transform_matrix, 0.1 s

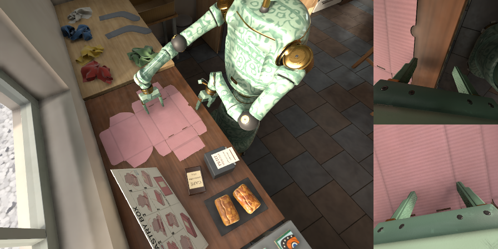R 625 -132 28, 0 34 -94, 100 3 1, 90. L 362 -2 9, 35 -1 -94, -94 0 -35, 80. Base. Camera 762 554 950, -23 -45 -86, -87 50 -4
right matrix: -0.029 1.000 -0.005 0.625 0.940 0.029 0.340 -0.132 0.340 0.006 -0.940 0.028; gripper: 0.090
left matrix: -0.003 -0.938 0.345 0.362 -1.000 -0.001 -0.009 -0.002 0.009 -0.345 -0.938 0.009; gripper: 0.080
base: 0.000 0.000 0.000

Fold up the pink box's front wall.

right matrix: -0.029 1.000 -0.004 0.626 0.940 0.029 0.340 -0.130 0.340 0.006 -0.940 0.025
left matrix: -0.003 -0.939 0.344 0.362 -1.000 -0.001 -0.009 -0.002 0.009 -0.344 -0.939 0.009
